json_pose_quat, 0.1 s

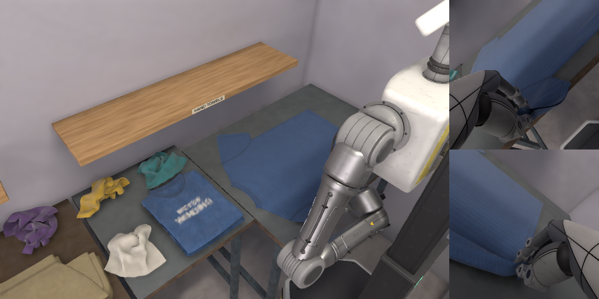R 282 -455 37, 9 0 -100, 100 0 9, 0, tips 19 52 131, 28 62 137, 6 59 135, -11 53 131. L 161 38 59, -3 1 -100, -98 19 3, 0, tips 19 -53 130, 24 -67 136, 6 -63 134, -12 -59 131. Base. Camera -201 887 1139, 57 -47 -67, -63 -77 0
{"right": {"position": [0.282, -0.455, 0.037], "rotation": [0.032, 0.706, 0.706, 0.033], "gripper": 0.000, "thumb": [0.019, 0.052, 0.131], "index": [0.028, 0.062, 0.137], "middle": [0.006, 0.059, 0.135], "ring": [-0.011, 0.053, 0.131]}, "left": {"position": [0.161, 0.038, 0.059], "rotation": [0.011, 0.635, -0.772, -0.013], "gripper": 0.000, "thumb": [0.019, -0.053, 0.130], "index": [0.024, -0.067, 0.136], "middle": [0.006, -0.063, 0.134], "ring": [-0.012, -0.059, 0.131]}, "base": [0.000, 0.000, 0.000]}

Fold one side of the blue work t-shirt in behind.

{"right": {"position": [0.286, -0.455, 0.041], "rotation": [0.036, 0.706, 0.706, 0.033], "thumb": [0.022, 0.078, 0.116], "index": [0.021, 0.038, 0.125], "middle": [0.006, 0.049, 0.130]}, "left": {"position": [0.171, 0.039, 0.076], "rotation": [0.022, 0.642, -0.766, -0.020], "thumb": [0.021, -0.076, 0.118], "index": [0.021, -0.043, 0.126], "middle": [0.006, -0.055, 0.130], "ring": [-0.012, -0.060, 0.131]}}
